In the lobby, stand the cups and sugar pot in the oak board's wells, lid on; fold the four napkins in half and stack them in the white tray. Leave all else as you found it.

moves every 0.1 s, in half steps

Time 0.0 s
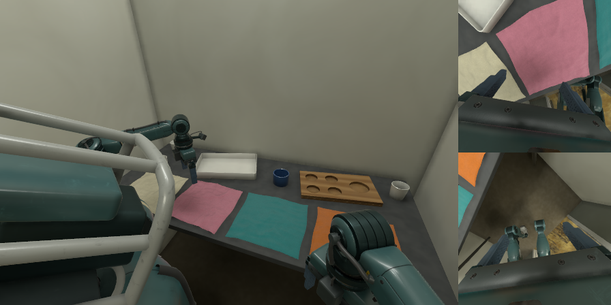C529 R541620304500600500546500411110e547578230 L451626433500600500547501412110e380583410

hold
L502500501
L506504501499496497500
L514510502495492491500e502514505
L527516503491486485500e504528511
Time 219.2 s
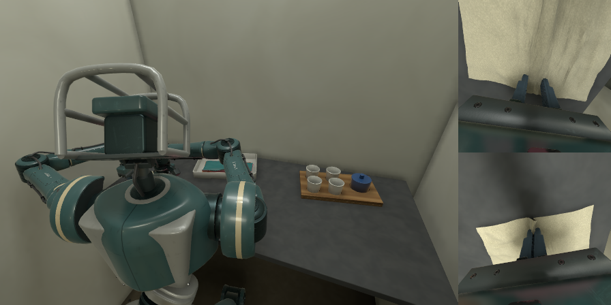C529 R421658446500600500463500407002e493598426 L376659464500600500464500407030e326594408

L494496504
L494500504
L494502504
L495508502
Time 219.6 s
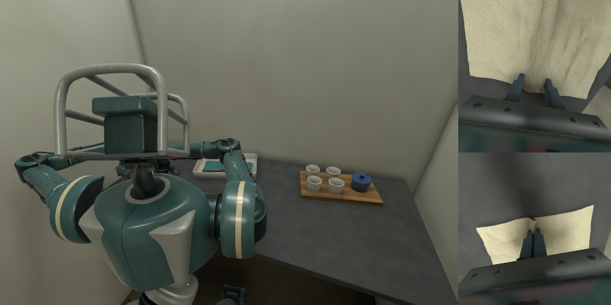C529 R421658446500600500463500407002e493598426 L375658464500600500464500407040e326594408

L497510501
L500508500
L500504500500500500496
hold
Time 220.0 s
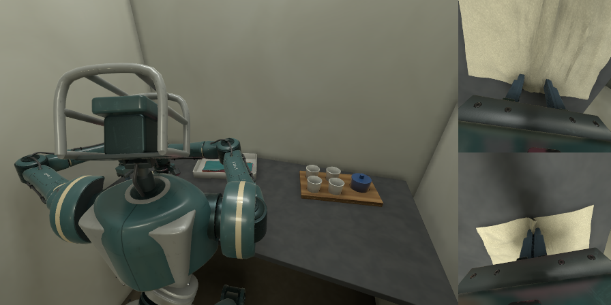C529 R421658446500600500463500407002e493598426 L374659464500600500464500407040e326595408

hold
hold
L499504502500500500496
hold
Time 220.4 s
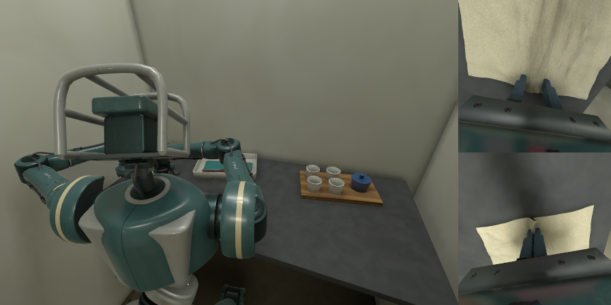C529 R421658446500600500463500407002e493598426 L374659464500600500464500407033e326595408

L500504500500500500497
hold
L500504500500500500497
hold
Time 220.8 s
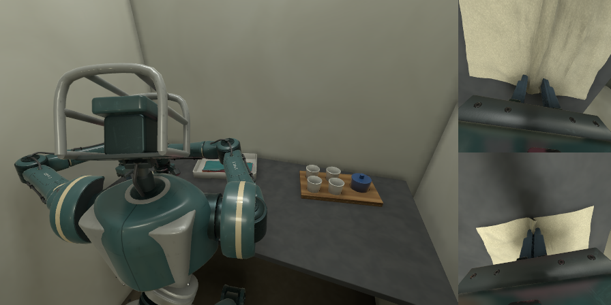C529 R421658446500600500463500407002e493598426 L374659464500600500464500407028e326595408

L500504500500500500496
hold
L499504502500500500496
hold
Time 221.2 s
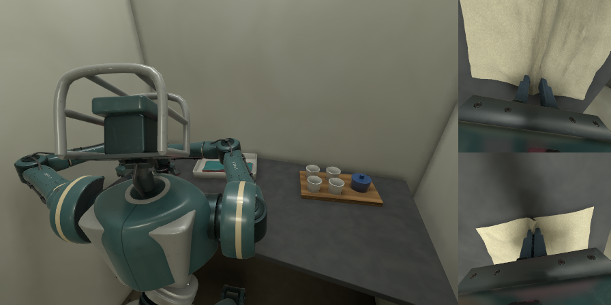C529 R421658446500600500463500407002e493598426 L374659464500600500464500407020e326595408

L500504500498500499496
hold
L500504500500500500497
hold
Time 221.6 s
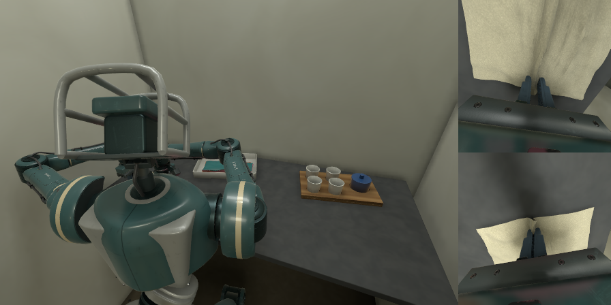C529 R421658446500600500463500407002e493598426 L374659464500600500464500407014e326595408

hold
L500504500500500500496
hold
hold
hold
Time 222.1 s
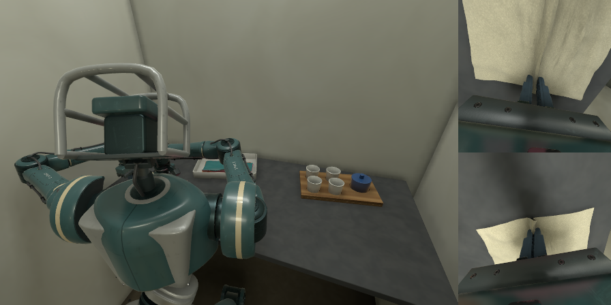C529 R421658446500600500463500407002e493598426 L374659464500600500464500407010e326595408

L500504500498500499497
hold
L500504500500500500500
hold
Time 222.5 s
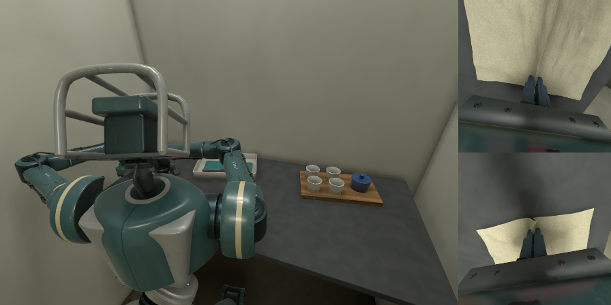C529 R421658446500600500463500407002e493598426 L374659464500600500464500407005e326595408

L500504500500500500497
hold
hold
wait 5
R500498500 L500498500
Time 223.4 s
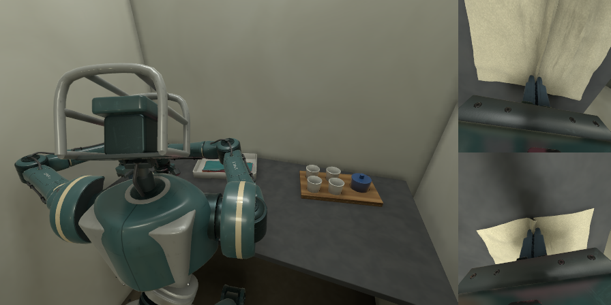C529 R421658446500600500463500407002e493598426 L374659464500600500464500407002e326595408

R500490500 L500490500
R500476500500498500500 L500478500
R500466500 L500466500
R500460500 L500462500
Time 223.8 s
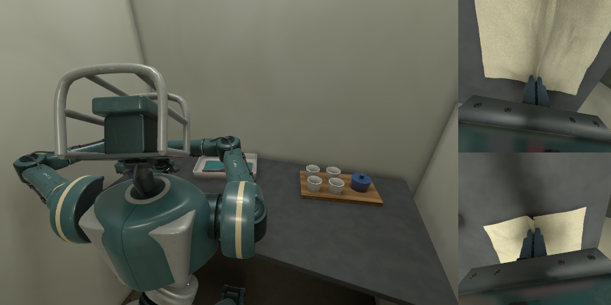C529 R421653446500600500464500407002e493596426 L374654464500600500464500407002e326594407

R502460501 L500460500
R501458503 L500458500
R499458502 L500456500
R500454500 L502454501
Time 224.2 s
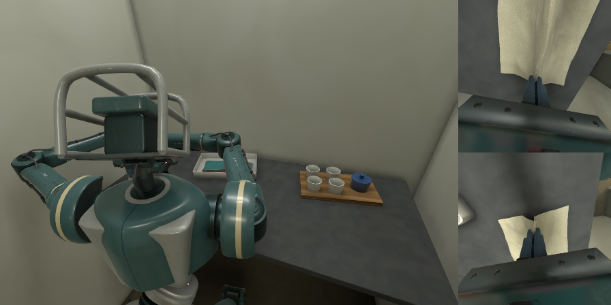C529 R421645447500600500464500407002e493591425 L374646464500600500464500407002e326592407

R502448501 L502450501
R502444501 L502444501e505478502
R502442501 L502442501e505478502
R502444501 L502442501e507478503
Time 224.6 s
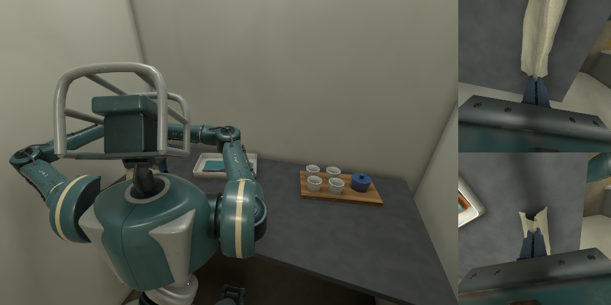C529 R421632446499600500464500407002e493585424 L375633465500600500464500407002e327588407

R503444503 L502444501
R507446505501500498500 L507446503500498500500
R514448508 L513450506502498501500
R527458514503498499500 L524458510503498499500
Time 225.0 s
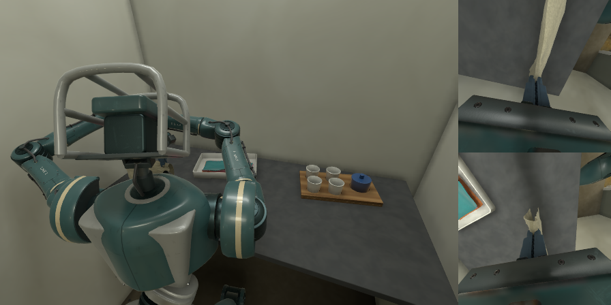C529 R424620448500600500465500406002e492580423 L377622465500600501465501406002e329584409

R540466524505496498500 L537466516505496498500
R547474527505496498500 L544472519505494498500
R550476531505496498500 L548474521507496499500
R554478532508496497500 L549478522507496499500
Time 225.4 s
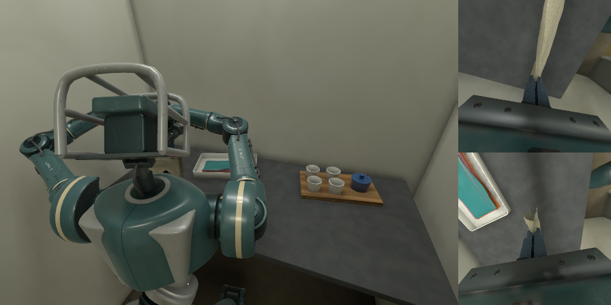C529 R434614453501600505468505405002e499577422 L386615469501600505467505406002e334580414

R555484533508494497500 L553484523508494497500e531478524
R559492535508494497500 L558490527508494497500e534478526
R564496539508496497500 L561494531508496497500e538482528
R566500540507496499500 L563498530508496497500
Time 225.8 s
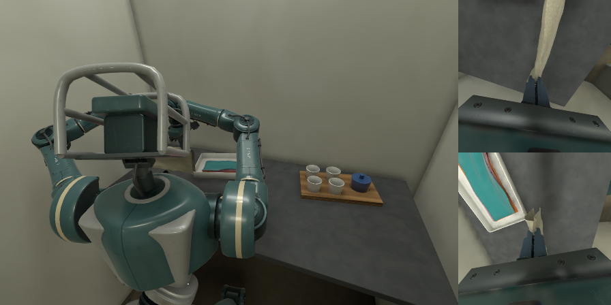C529 R447612461503599511471511405002e508575422 L399613475503599510471511405002e342576420

R566500540507494499500 L563500530510496498500
R566500540508494497500 L564500532509494500500
R567500540508496497500 L564500532509494500500
R567500540510496498500 L565498531510496498500
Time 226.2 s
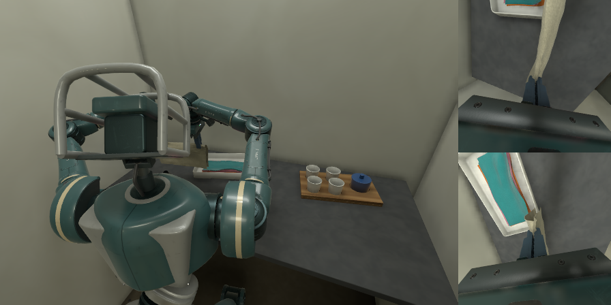C529 R461612469504599516475517405002e518576421 L412613482503599517475517405002e352574426

R566500540510496498500 L563498530508496497500e549488523
R566500540508494497500 L563498530508496497500e551486522
R566500540507494499500 L564500532510494498500
R566498540509496500500 L564500532510494498500
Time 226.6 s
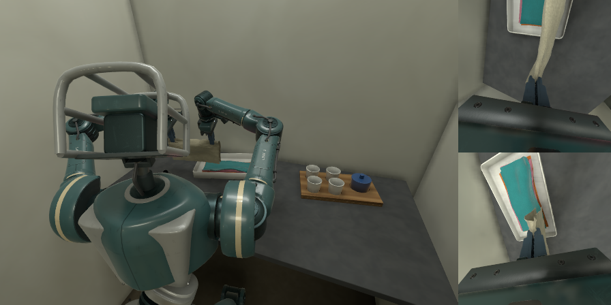C529 R473612477504598522479522405002e527577419 L424613488504598522478522405002e363571431

R566498540510496498500 L565500531510496498500
R566500540508496497500 L563500530508496497500
R566500540508496497500 L563498532508496497500
R567500540508496497500 L564498532510496498500
